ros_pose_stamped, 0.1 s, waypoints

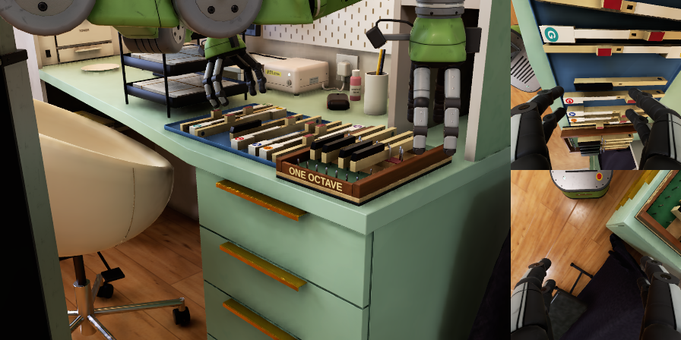R 553 94 176, 0 0 -100, 0 100 0, 126, tips 18 -74 147, 18 74 147, -18 74 147, -18 -74 147. L 176 581 102, 30 -14 -94, 60 79 8, 95, tips 18 56 147, 18 -55 147, -18 -56 147, -18 56 147. Base. Camera 472 -701 407, -19 92 -35, 98 19 -3
right_pose: {position: {x: 0.5534, y: 0.0941, z: 0.1762}, orientation: {x: 0.000, y: -1.000, z: 0.001, w: 0.001}}
right_gripper: {position: 0.1261}
right_thumb: {thumb_x: 0.0184, thumb_y: -0.0738, thumb_z: 0.1467}
right_index: {index_x: 0.0184, index_y: 0.0736, index_z: 0.1467}
right_middle: {middle_x: -0.0184, middle_y: 0.0736, middle_z: 0.1467}
right_ring: {ring_x: -0.0184, ring_y: -0.0736, ring_z: 0.1467}
left_pose: {position: {x: 0.1756, y: 0.5807, z: 0.1023}, orientation: {x: 0.321, y: 0.932, z: -0.015, w: 0.165}}
left_gripper: {position: 0.0950}
left_thumb: {thumb_x: 0.0184, thumb_y: 0.0557, thumb_z: 0.1472}
left_index: {index_x: 0.0184, index_y: -0.0554, index_z: 0.1472}
left_middle: {middle_x: -0.0184, middle_y: -0.0557, middle_z: 0.1473}
left_ring: {ring_x: -0.0184, ring_y: 0.0558, ring_z: 0.1472}
base: {forward: 0.0000, left: 0.0000, turn_left: 0.000}

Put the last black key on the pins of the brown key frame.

right_pose: {position: {x: 0.5533, y: 0.0935, z: 0.1758}, orientation: {x: 0.000, y: -1.000, z: 0.000, w: 0.001}}
left_pose: {position: {x: 0.1937, y: 0.5649, z: 0.1068}, orientation: {x: 0.323, y: 0.924, z: -0.018, w: 0.206}}
left_gripper: {position: 0.0994}
left_thumb: {thumb_x: 0.0184, thumb_y: 0.0580, thumb_z: 0.1464}
left_index: {index_x: 0.0184, index_y: -0.0576, index_z: 0.1463}
left_middle: {middle_x: -0.0184, middle_y: -0.0579, middle_z: 0.1464}
left_ring: {ring_x: -0.0184, ring_y: 0.0580, ring_z: 0.1464}
base: {forward: -0.0001, left: 0.0005, turn_left: 0.000}
